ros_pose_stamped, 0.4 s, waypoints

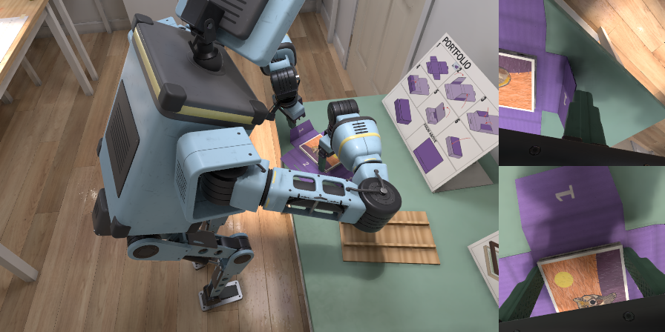R 466 -117 17, 0 -1 -100, -98 -21 0, 93. L 401 57 55, 20 6 -98, -19 98 2, 0. Base. Camera -14 -711 918, 19 60 -78, 92 -38 -6
right_pose: {position: {x: 0.4661, y: -0.1166, z: 0.0171}, orientation: {x: 0.777, y: -0.630, z: 0.003, w: 0.002}}
right_gripper: {position: 0.0929}
left_pose: {position: {x: 0.4014, y: 0.0573, z: 0.0547}, orientation: {x: -0.094, y: 0.990, z: 0.021, w: 0.102}}
left_gripper: {position: 0.0000}
base: {forward: 0.0000, left: 0.0000, turn_left: 0.000}

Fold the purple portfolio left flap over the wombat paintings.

right_pose: {position: {x: 0.4658, y: -0.1164, z: 0.0114}, orientation: {x: 0.776, y: -0.631, z: 0.000, w: 0.002}}
right_gripper: {position: 0.0839}
left_pose: {position: {x: 0.4062, y: 0.0357, z: 0.0391}, orientation: {x: -0.102, y: 0.986, z: -0.049, w: 0.123}}
left_gripper: {position: 0.0002}
base: {forward: -0.0008, left: 0.0002, turn_left: 0.000}
